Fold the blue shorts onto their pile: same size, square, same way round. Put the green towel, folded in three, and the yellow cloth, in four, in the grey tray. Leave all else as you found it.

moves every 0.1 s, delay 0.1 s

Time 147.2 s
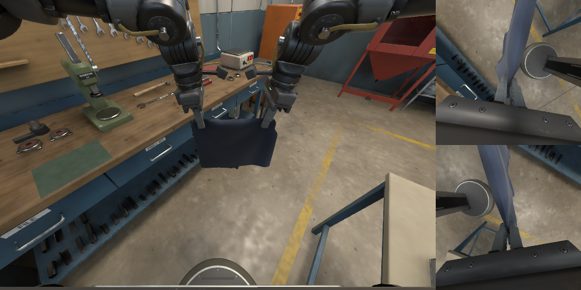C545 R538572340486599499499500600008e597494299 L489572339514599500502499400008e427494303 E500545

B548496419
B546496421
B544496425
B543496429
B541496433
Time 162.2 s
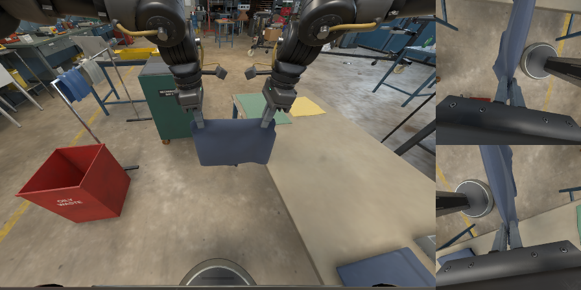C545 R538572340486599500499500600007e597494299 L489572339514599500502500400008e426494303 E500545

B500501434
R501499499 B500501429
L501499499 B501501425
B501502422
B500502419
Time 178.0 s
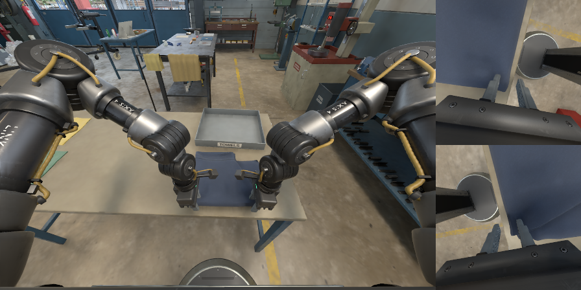C545 R535630301486599496502505600035e594526318 L483630302514599495498495400036e424525319 E500545

R513479500 L490479502
R517484505e520483486 L487484507
R519489510501500500500e523488486 L484489511501500500500
R520490512 L482490513
R521490511 L481490512501500500500
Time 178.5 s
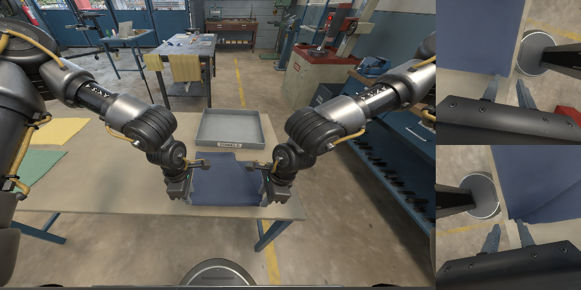C545 R542622303486599496502504600035e605519312 L477621305514599495498496400036e414519315 E500545

R522490511501500499500 L482490512501500500500
R521491510 L483490512
R521490511501500500500 L482490512501500500500e482491489
R521490511501500500500 L482491512
R521490511 L482490512501500501500
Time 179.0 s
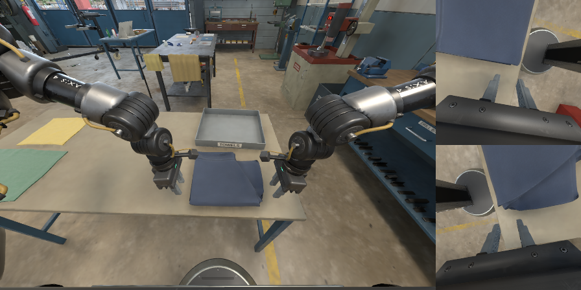C545 R553617309486599497502503600035e617517304 L467616311514599497498497400036e404515310 E500545

R521490511501500500500 L482490512501500501500
R521490511 L482490513502500500500
R521490511502500499500 L482491512
R521491511e518504486 L482490512501500500500
R519491509e518508488 L484491510
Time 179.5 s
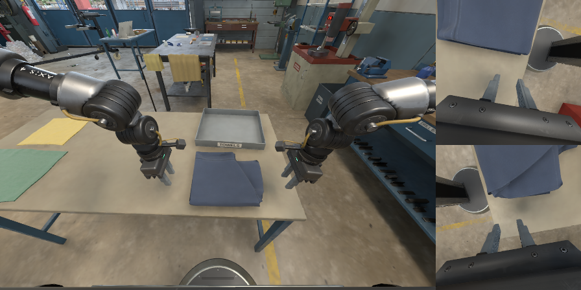C545 R563612315486599500502501600035e627516296 L458612317514599499497499400036e394513304 E500545

R515493507e512505491 L488493509501500500500
R510495505501501500500 L492495506
hold
hold
hold
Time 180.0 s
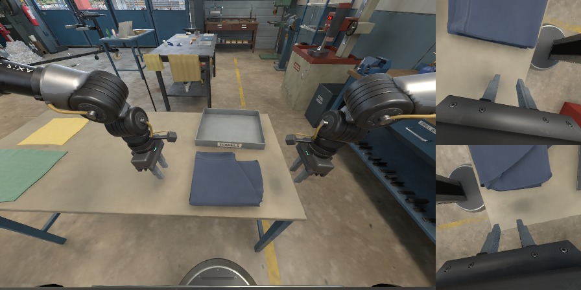C545 R569609317486599501503500600035e631518293 L454609320514599500497500400036e391513302 E500545

hold
R495502504500500501465 L504502503500500500464
R488504508 L507503507501500499500
R479506514501499502500 L511506513502500498500
R473507518502499502500 L514507517502500498500
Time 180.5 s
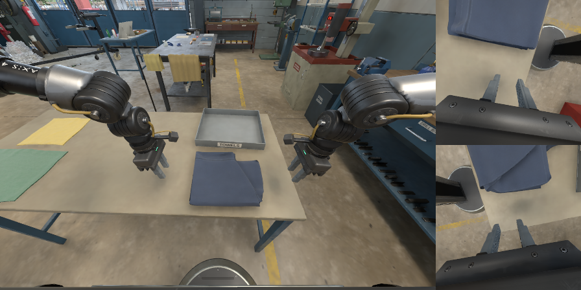C545 R566610320485599501503500600023e627518297 L456610322515599501498501400022e393514304 E500545

R471508520503500502500 L516508518502500497500
R471508520503500503500 L517508518502500497500
R471507519503500503500e478504518 L517508518502500497500e512507510
R471507519503500503500e477504518 L517508518502500497500e513506509
R471508520502500503500e477505517 L516508518502500497500
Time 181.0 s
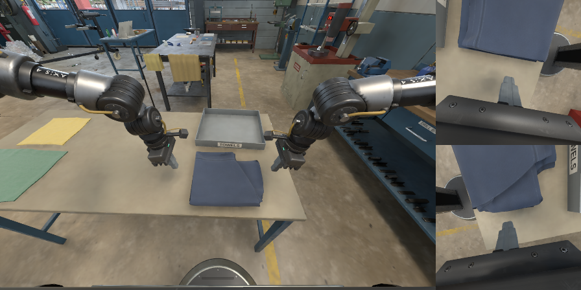C545 R551614329481598505502495600000e616521306 L464614331519598504497504400000e399518309 E500545

R471508520502500503500 L516508518502500497500
R470508520502500503500 L517507518503501497500
R470507519503500503500 L517508518503500497500
R471508519503500503500 L517508518503500497500
R471507520503500503500 L516508518502500497500
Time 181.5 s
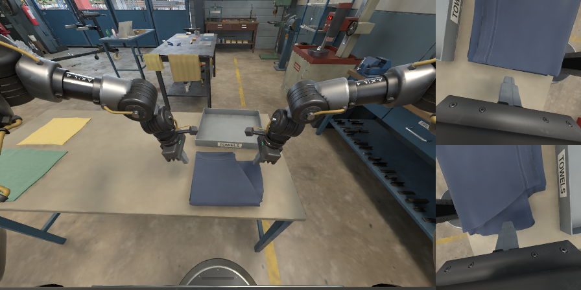C545 R536618339476597508502492600000e605525314 L472618340524597507497508400000e405523314 E500545

R471508520502500503500 L516507518502500497500
R471508520502500502500 L516508518502500498500
R471508519503500502500e475508511 L517508518503500498500
R472507519503499503500e477506509 L517508517502500497500
R473509518503499503500 L515508517502500497500
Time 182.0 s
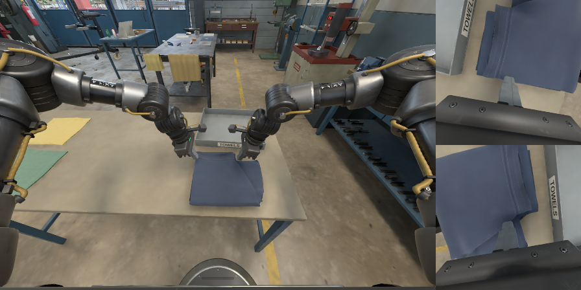C545 R523622348473596512503489599000e595529319 L479622349528596510498511401000e410527317 E500545

R476512518502500502500 L513511517502500497500
R485520516 L509520515
R494526514501500501500 L504527513e510519507
R500526510 L501526510
R502519507 L501519507
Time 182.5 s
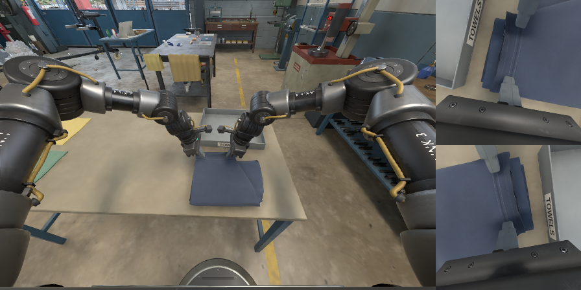C545 R514631356470594514502486599000e585539324 L485631357531594512498513401000e416537321 E500545

R501510503 L500510503
hold
hold
hold
hold
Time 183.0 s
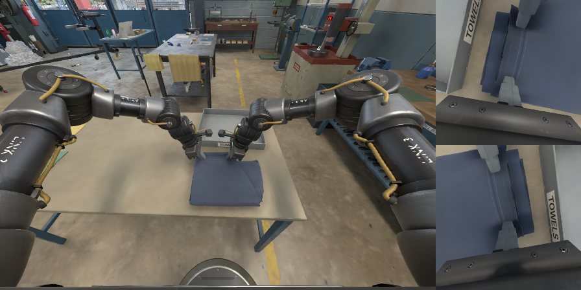C545 R514635358469594514502486599000e585541324 L485635359531594513498514401000e417539322 E500545

hold
hold
R500502500 L500503500
R500505500 L500505500
R500507500 L500507500
R500507500 L500506500
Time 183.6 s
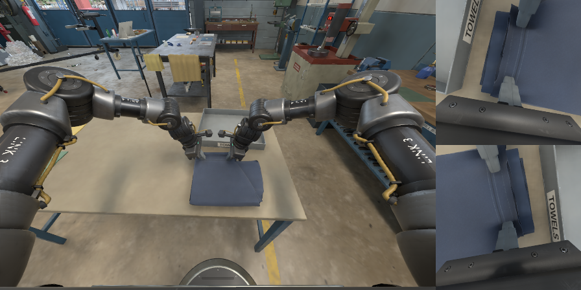C545 R514636358469594514502486599000e585542324 L485636359531594513498514401000e417540322 E500545

L500506500
hold
R500506501
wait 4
R500503501 L500503500
R500501501 L500500500
